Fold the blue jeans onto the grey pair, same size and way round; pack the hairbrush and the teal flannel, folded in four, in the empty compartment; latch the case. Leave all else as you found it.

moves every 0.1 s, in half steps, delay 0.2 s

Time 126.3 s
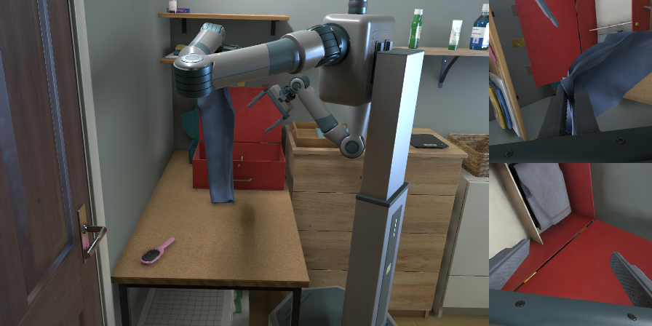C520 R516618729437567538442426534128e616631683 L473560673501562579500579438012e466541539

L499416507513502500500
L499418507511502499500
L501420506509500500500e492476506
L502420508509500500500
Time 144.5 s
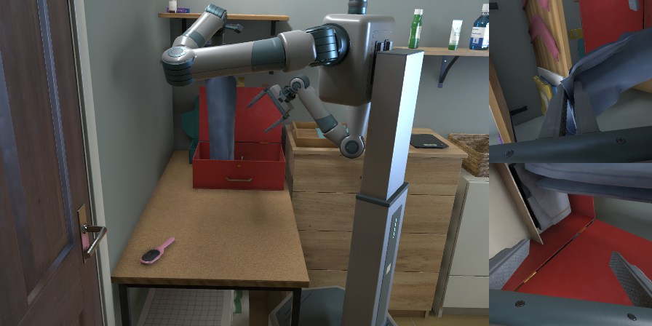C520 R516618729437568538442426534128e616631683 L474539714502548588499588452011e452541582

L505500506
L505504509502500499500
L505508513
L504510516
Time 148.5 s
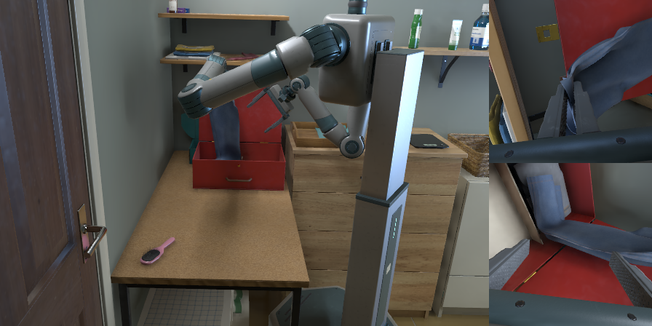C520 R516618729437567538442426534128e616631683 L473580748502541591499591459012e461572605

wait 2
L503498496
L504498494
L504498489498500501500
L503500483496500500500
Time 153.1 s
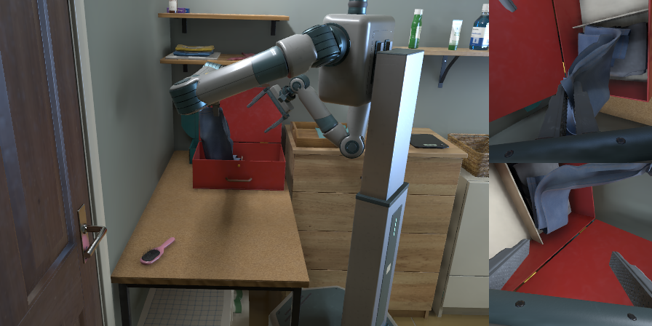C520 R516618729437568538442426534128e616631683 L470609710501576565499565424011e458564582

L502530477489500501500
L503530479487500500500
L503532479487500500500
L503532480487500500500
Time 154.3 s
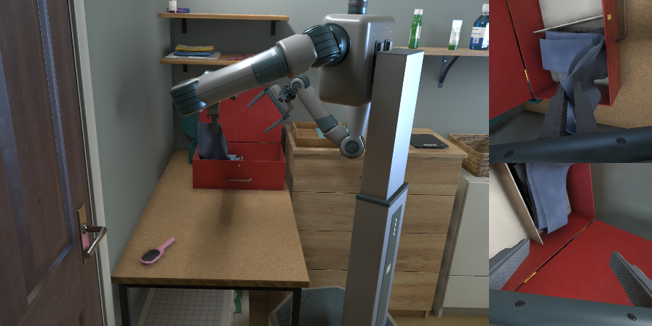C520 R516618729437567538442426534128e616631683 L470625702501588547498547412011e458565587

L504518534485500501500
L503516537487500500500
L503514537487500502500
L505516536487500500500
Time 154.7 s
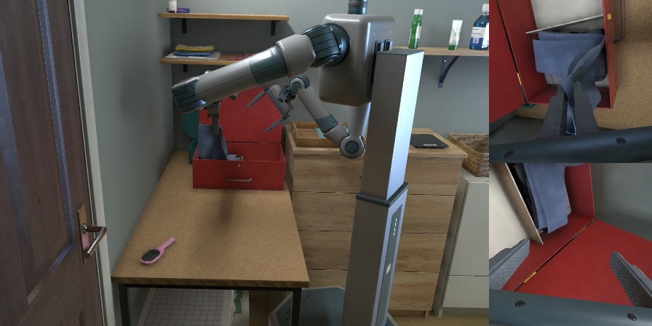C520 R516618729437568538442426534128e616631683 L470628707501592539498539408011e457565598

L506516533487500500500
L505518531487500500500
L503518528487500502500
L503520528487500502500
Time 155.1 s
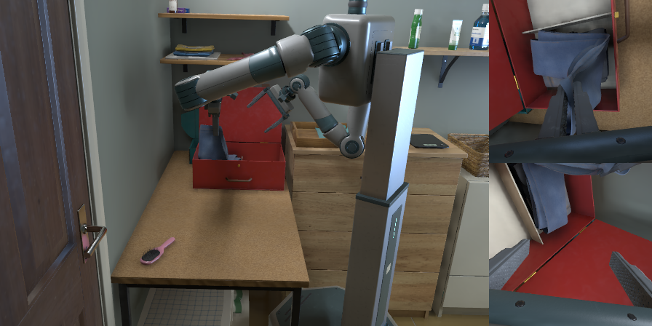C520 R516618729437568538442426534128e616631683 L470632712501595532498532405011e458565608

L504522525487500502500
L504524525487498502500
L502524526489498501500
L503522528489500501500
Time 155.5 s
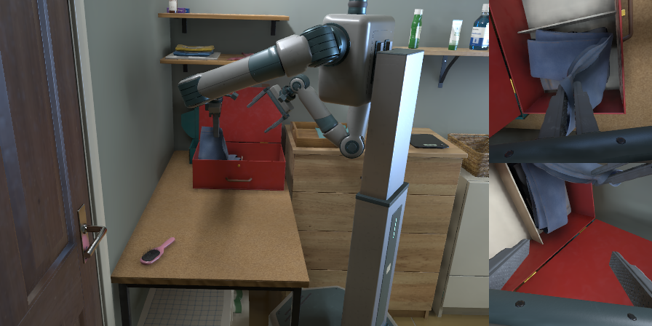C520 R516618729437568538442426534128e616631683 L470636717501597525498525403011e460565618

L502522526489500501500
L502520521489500501500
L503518519492500502500
L503514514494500501500
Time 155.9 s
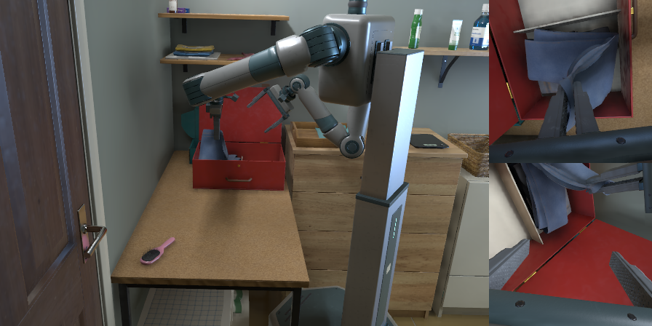C520 R516618729437568538442426534128e616631683 L470640722501598518498518402011e463566626

L503510510
L503506505
L502502504498500501500
hold
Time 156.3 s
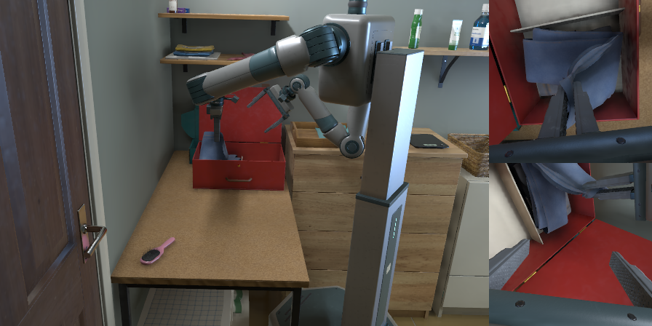C520 R516618729437568538442426534128e616631683 L470643724500599515498515401011e465566631

hold
hold
hold
hold
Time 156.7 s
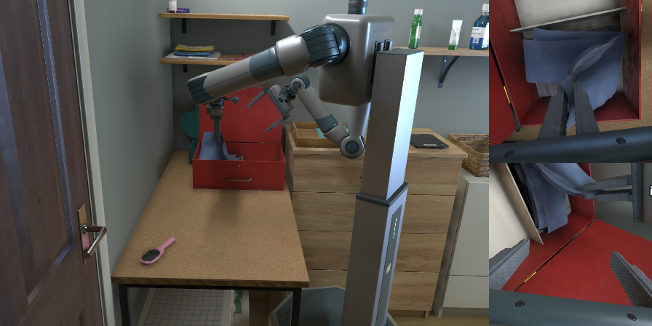C520 R516618729437568538442426534128e616631683 L470643725500599514498514401011e465566631

hold
L503500501
L503504505498500501500
L505508509497500499500
L505512513496500500500
L505516518496500500500
L504518521494500501500
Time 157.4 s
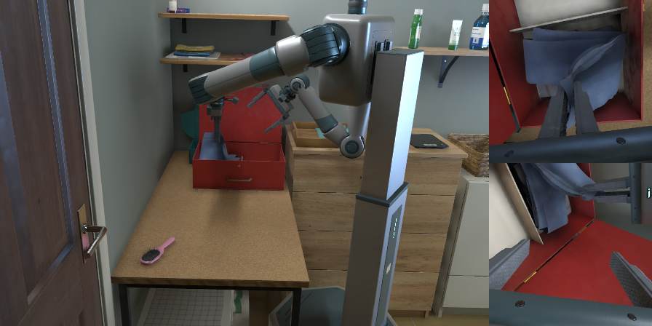C520 R516618729437568538442426534128e616631683 L470645726500599512498512401011e466567634

L504520521494500501500
L504520521492500502500
L504522521492500502500
L504522521492500502500
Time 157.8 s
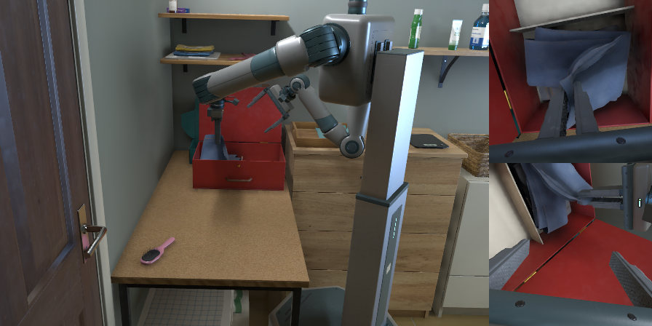C520 R516618729437568538442426534128e616631683 L471648730500600509498509400011e470568640

L504522521494500501500
L505522518494500501500
L505520518494500501500
L505520518494500501500
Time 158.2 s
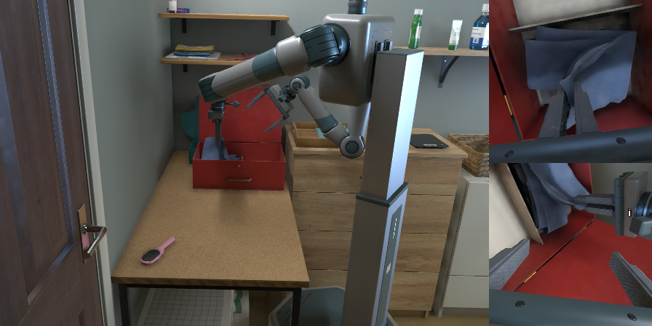C520 R516618729437567538442426534128e616631683 L471653733500600504498504400011e474568647

L504520516494500501500
L504520516
L504520516496500502500
L501520515496500502500
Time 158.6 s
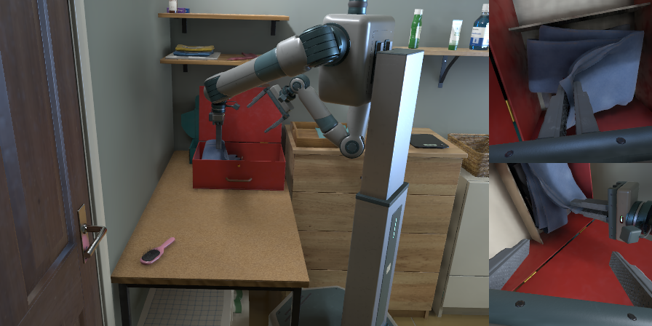C520 R516618729437568538442426534128e616631683 L472656737500600500497500400011e479569654

L503520514494500501500
L503520514
L505520513494500501500
L504518512
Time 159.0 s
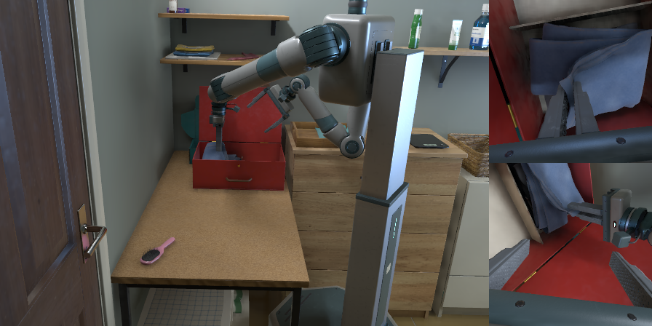C520 R516618729437568538442426534128e616631683 L472660739500600497498497400011e485570661

L503516510496500502500
L502514508496500502500
L503510505
L501506502
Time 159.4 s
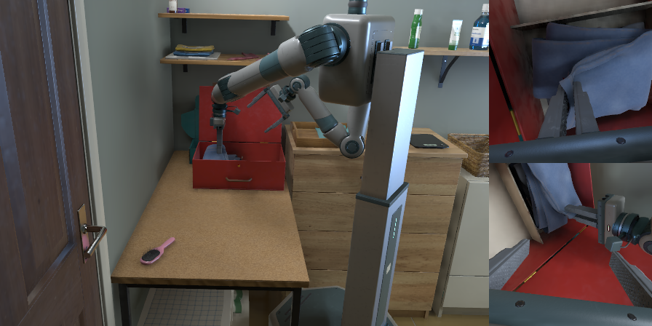C520 R516618729437568538442426534128e616631683 L472664742500600494497494400011e491570667

L503502501
hold
hold
hold
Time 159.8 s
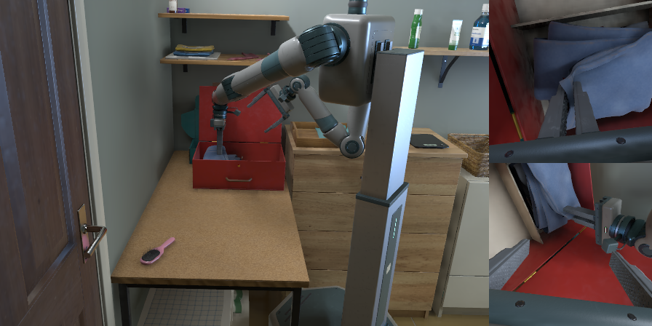C520 R516618729437567538442426534128e616631683 L472665742499600494498494400011e494570669

hold
hold
L500498496
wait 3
L503500496
L503504496502500499500
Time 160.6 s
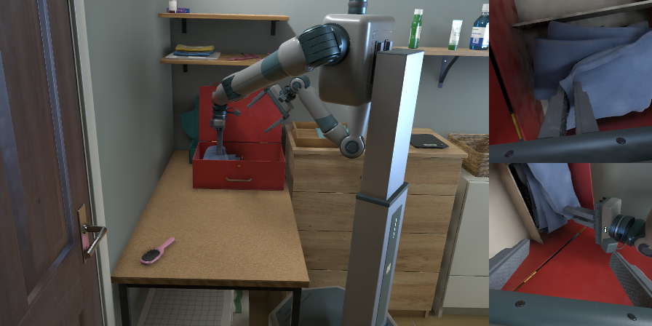C520 R516618729437567538442426534128e616631683 L472665742499600494498494400011e494570669

L503510496504500500500
L502514495507500501506
L503512496509500500500
L503506496508500498510
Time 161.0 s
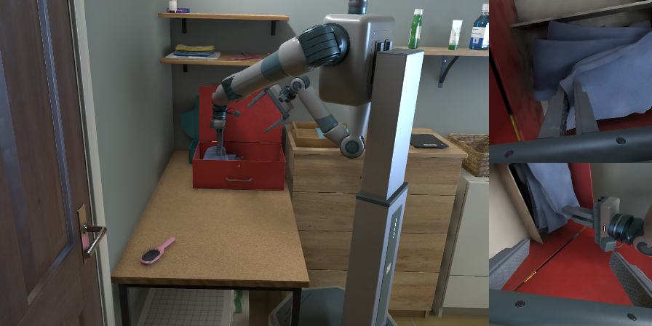C520 R516618729437567538442426534128e616631683 L472667742500600495497495400012e493571667

L503500501506498499504
L501498502504498500503
L503498505
L503498505502500499511
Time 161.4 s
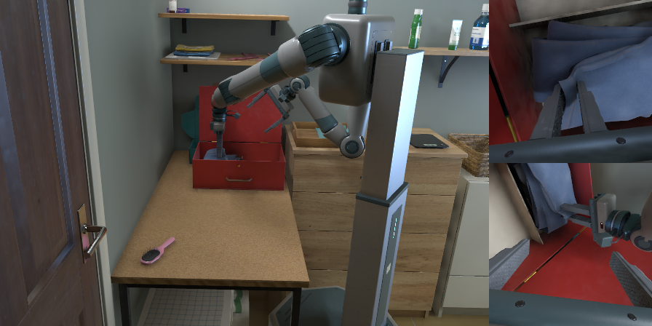C520 R516618729437567538442426534128e616631683 L472668742500600499498499400022e491573664

L505496509
L503496510500500500520
L502496513
L502496513501500502509
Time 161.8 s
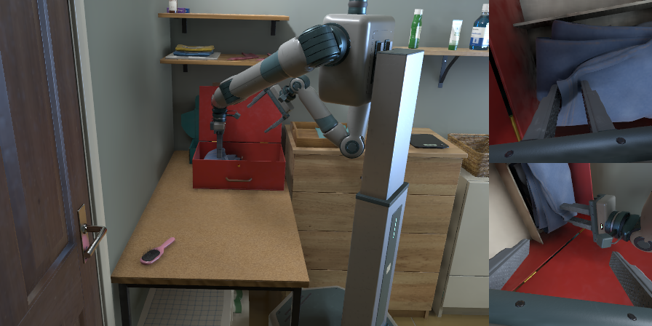C520 R516618729437567538442426534128e616631683 L472668744500600500498500400042e492573666

L503494510
L501494506
L500490504503500501500
L501484502504500500500
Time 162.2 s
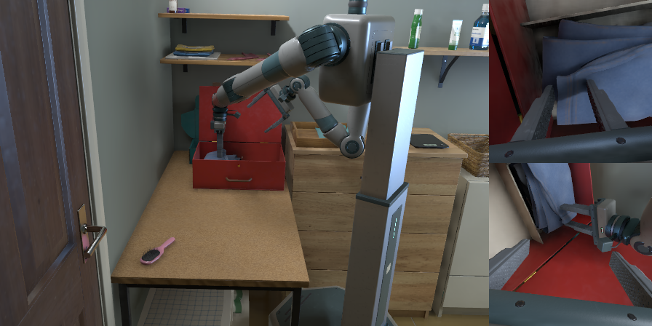C520 R516618729437567538442426534128e616631683 L472668746500600500498500400051e495572669

L501472497509500500500
L502462495509500500500
L502454490509500500500e449488457
L503450492509500500500e453484461
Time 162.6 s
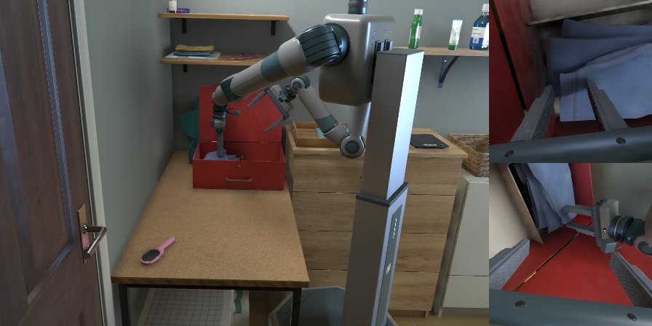C520 R516618729437567538442426534128e616631683 L472664747499600504498504400051e490571664

L501450488509500500500e455484460
L503450487508500498500e459486460
L503450480508500498500
L504450473508500498500
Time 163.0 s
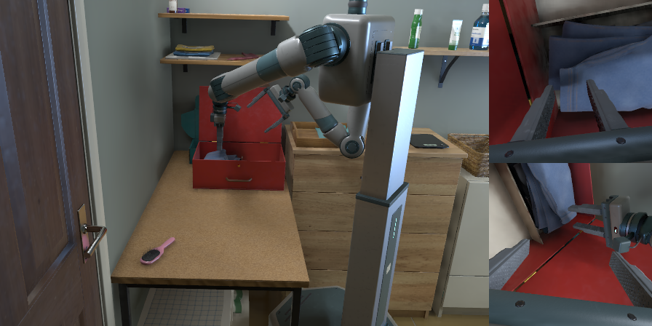C520 R516618729437567538442426534128e616631683 L472656745499600509498509400051e481569657

L503448462508500498500
L504446455506500499500
L506446450506500499500
L506448450506502499500
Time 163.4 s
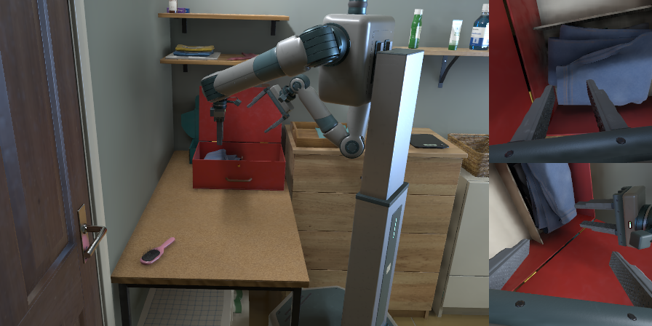C520 R516618729437567538442426534128e616632683 L472648740500599514498514401051e473567647

L505458457
L504468469504500498500
L504482482
hold
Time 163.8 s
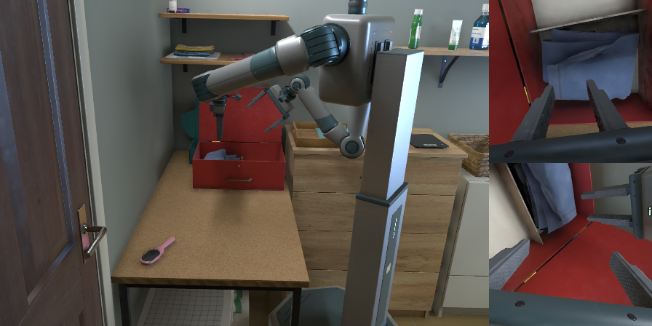C520 R516618729437567538442426534128e616632683 L473640733500598517498517402051e467565637

hold
hold
hold
hold
hold
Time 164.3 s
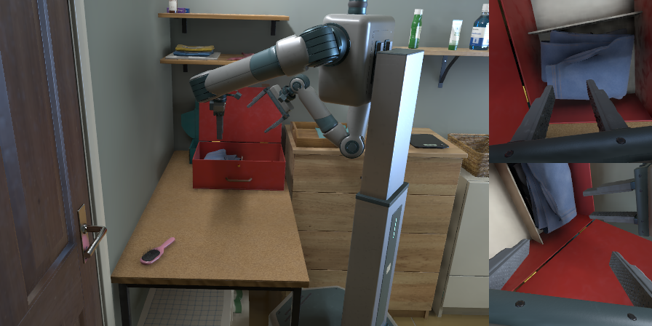C520 R516618729437567538442426534128e616632683 L473639732500598518498518402051e466565636

L503500501
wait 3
E498499
E483497
E455493
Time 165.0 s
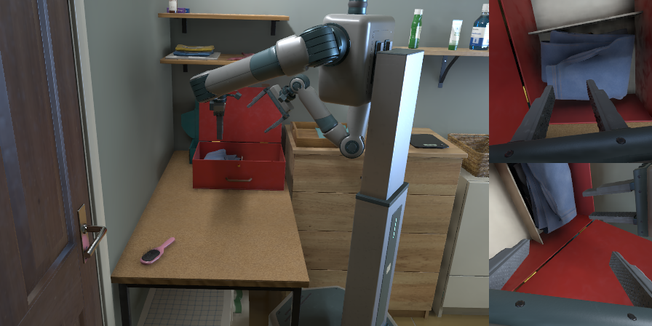C520 R516618729437567538442426534128e616632683 L473640732500598518498518402051e467565636

E421488
E390483
E371480
E366480
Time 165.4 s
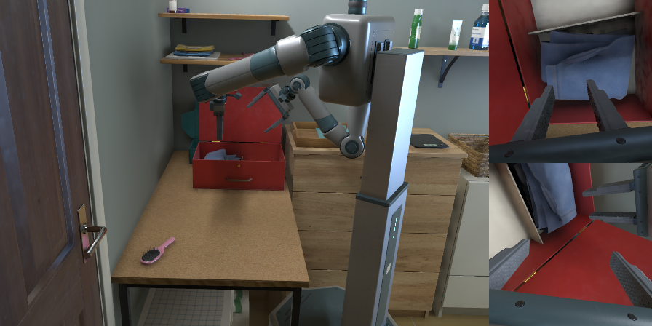C520 R516618729437568538442426534128e616632683 L473640732500598518498518402051e467565636

E377482
E401485
E436490
hold
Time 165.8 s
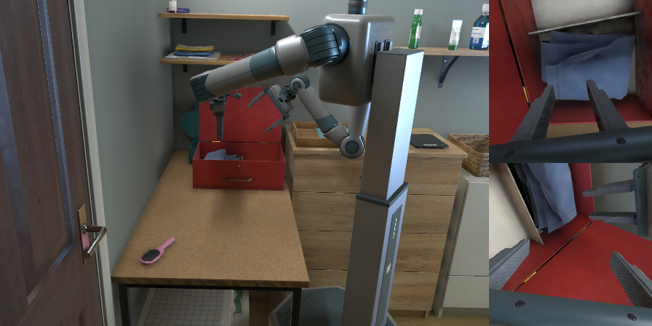C520 R516618729437567538442426534128e616632683 L473640732500598518498518402051e467565636

hold
hold
hold
hold
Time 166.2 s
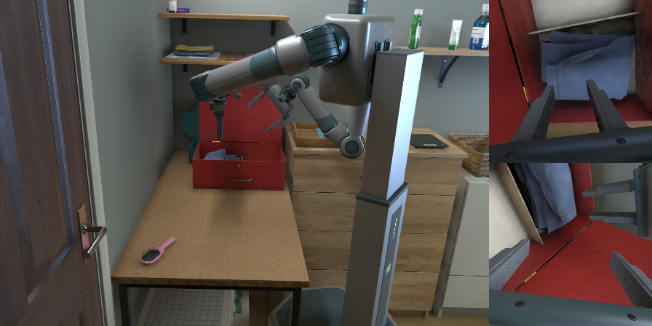C520 R516618729437567538442426534128e616632683 L473640732500598518498518402051e467565636

hold
R500500490500498500497 L500496490
R497504481500496500500 L498494475498496500500
R495508471500492498500 L496490453498492500500
R496510465500492498500 L492488430496488499500
R495510460500490498500 L488486407496484497500
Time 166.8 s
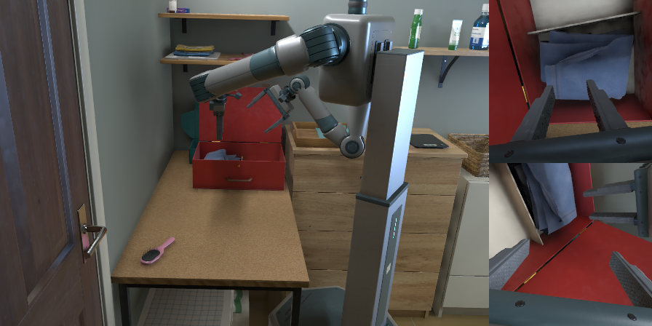C520 R515618727436568537441426534128e616632682 L473639730500599517499517401051e465565633

R495512457498490498482 L487486392494480497500e469492411
R496516455498490498500 L486488386494478497500
R498518451498488498493 L484488383494478497500
R501520449499488496500 L484492383492480497500
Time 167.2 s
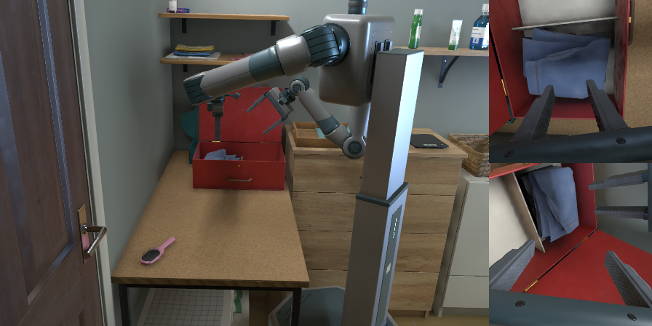C520 R514620721435569533438427530107e618632681 L471637715500599515509515402051e460564618

R503522448497488495492 L484492383492480497500
R507524446497488495500 L484494385492480497500
R510526445497488495491e523496476 L484496385494478497500
R514526446497490495500e525496476 L482498385494478497500
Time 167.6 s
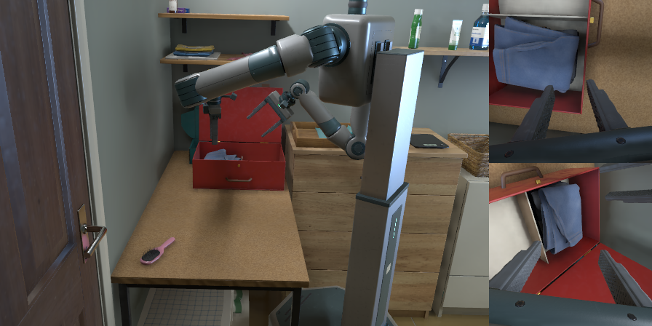C520 R514624712435571528435429527092e621632678 L467636695499599512521512403051e457563601

R516528446495490495491e525496476 L482498385494478497500
R522530445493492495500e528496479 L480502383494478497500
R526534444493492493490e532496479 L478504380496476497500
R530538442491490492500e538494478 L475508378496476497500
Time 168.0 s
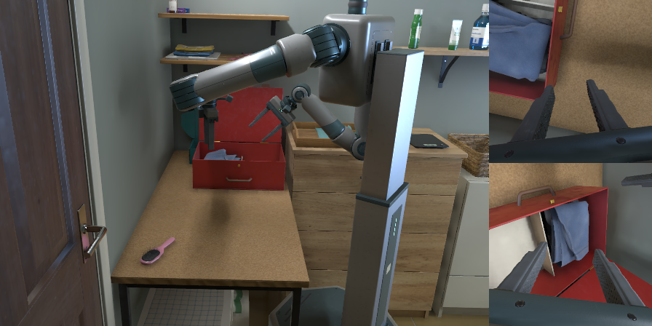C520 R515629703436573523431432524074e626631674 L463636675500600509534509406051e457561583

R535540439491490492490e540494479 L473510375496476499500
R542542436492490490500e546492480 L472514373496478499500
R548542437490490490490e548492480 L472518371496478499500
R553544440490492488500 L470520369496476499500
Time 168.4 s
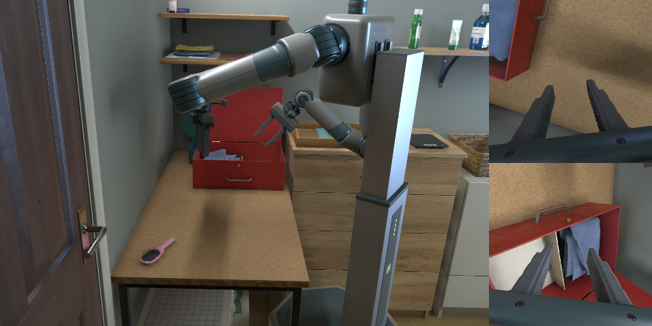C520 R520636692438577516427436524054e634630669 L459637654500600507547507412051e460558563

R557546441490492488500 L472522371496476499500
R559546443490494486500 L470524371496476499500
R562546450490494486500 L470526373496476499500
R563546454488496486500 L469528375498476500500
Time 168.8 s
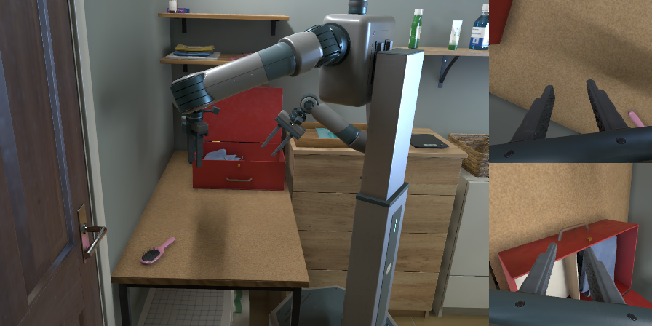C520 R529643682443581509422442523044e643628666 L453641632499600505559505419051e466553545

R564546458489496484500e547486484 L471530379498478500500
R566544461491496484500e544484481 L472532383498478500500
R565544463491498484500 L471532387496476499500
R567544465491498484500 L472534394496476499500
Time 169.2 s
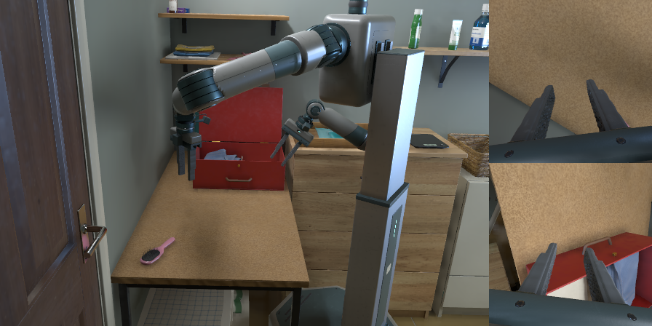C520 R539651674450587502416451525044e652625663 L447646611499600504569504428051e473548532

R567542467491498484500 L475534398496476499500
R568540469493498483500 L478534407498476500500
R570538472493500483500 L480534415498476500500
R568536473493500484500e539480487 L481534424496478499500
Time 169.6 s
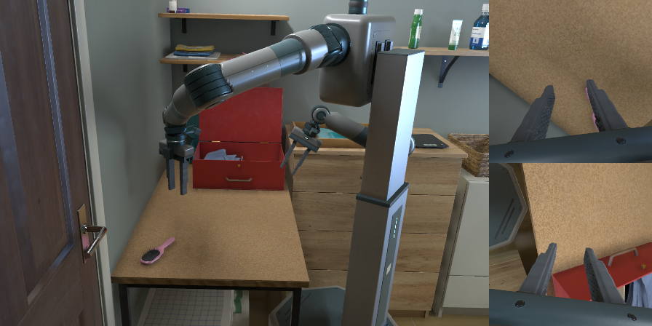C520 R550659668458591497412460526044e660623662 L442653593500600502579501438051e478545525

R567536475493500484500e541480487 L485536432496478499500
R567534477493500484500 L486536443498480500500
R567532479495500485500 L491536450498484502500
R564530483495500485500 L490538456500488502500
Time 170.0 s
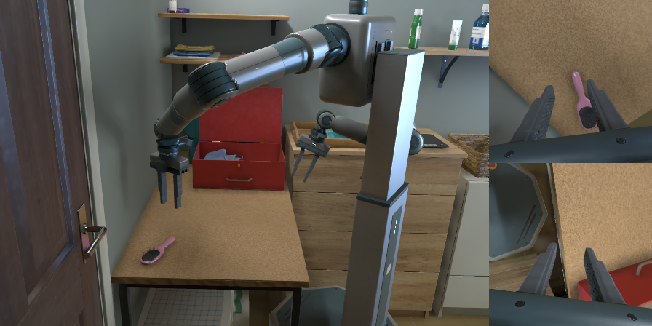C520 R561665663467594493409470527044e667619660 L439659580500600501586500449051e480545523

R562528484494500487500 L493542460500492502500
R559526488496502487500 L494548464500492500500
R557524490496502487500 L495550471500492500500
R552522491496502487500e526484490 L496548477500492500500e491518515
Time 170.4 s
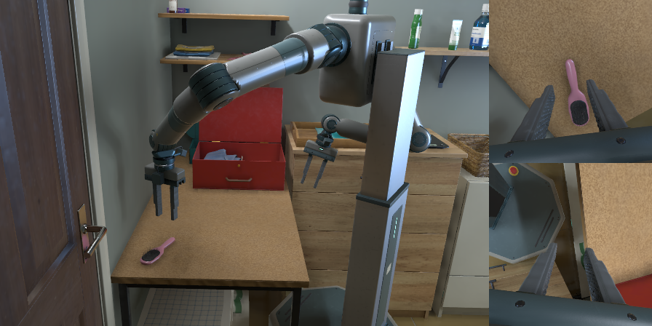C520 R571671660475596490407479528044e673616660 L437666572500600500590500456051e480547523

R550520493496502489500 L497542483e491518515
R546516494498502489500 L498530489500496502500
R540514495499500492500 L499520492
R529508497499500494500
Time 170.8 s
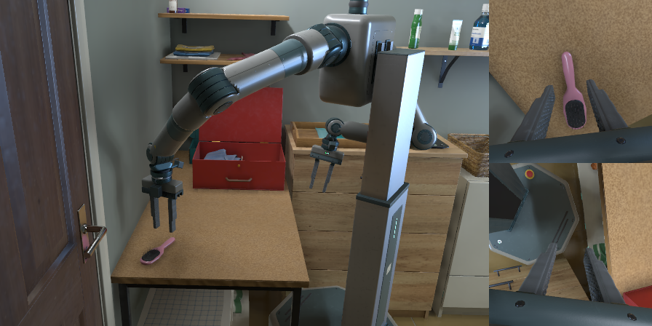C520 R580674658481598488406486530044e677614659 L435675568500600501591500459051e479550525

hold
hold
hold
hold
